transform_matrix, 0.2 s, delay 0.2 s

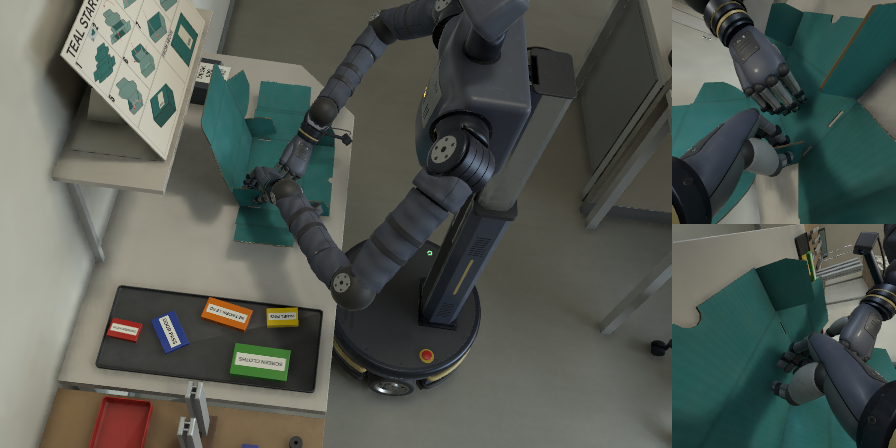R 442 -28 20, 54 2 -84, -1 100 1, 20, tips 15 29 124, 21 63 125, 4 64 126, -12 65 121, -28 67 109. L 492 64 51, 50 0 -87, -1 100 0, 0, tips 14 -38 124, 22 -51 125, 4 -51 123, -12 -51 121, -28 -50 109. Base. Camera 329 1092 1531, -3 -55 -83, -99 -10 10
right matrix: -0.845 -0.008 0.535 0.442 0.000 1.000 0.016 -0.028 -0.535 0.014 -0.845 0.020; gripper: 0.020; thumb: 0.015 0.029 0.124; index: 0.021 0.063 0.125; middle: 0.004 0.064 0.126; ring: -0.012 0.065 0.121; little: -0.028 0.067 0.109
left matrix: -0.866 -0.007 0.500 0.492 -0.008 1.000 0.000 0.064 -0.500 -0.005 -0.866 0.051; gripper: 0.000; thumb: 0.014 -0.038 0.124; index: 0.022 -0.051 0.125; middle: 0.004 -0.051 0.123; ring: -0.012 -0.051 0.121; little: -0.028 -0.050 0.109
base: 0.000 0.000 0.000

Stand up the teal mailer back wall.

right matrix: -0.849 -0.006 0.528 0.444 -0.005 1.000 0.002 -0.030 -0.528 -0.001 -0.849 0.012; gripper: 0.025; index: 0.023 0.074 0.127; ring: -0.012 0.065 0.122
left matrix: -0.882 -0.008 0.472 0.488 -0.006 1.000 0.005 0.066 -0.472 0.001 -0.882 0.031; thumb: 0.020 -0.057 0.116; index: 0.020 -0.041 0.121; middle: 0.005 -0.046 0.121; ring: -0.012 -0.049 0.120; little: -0.027 -0.048 0.109
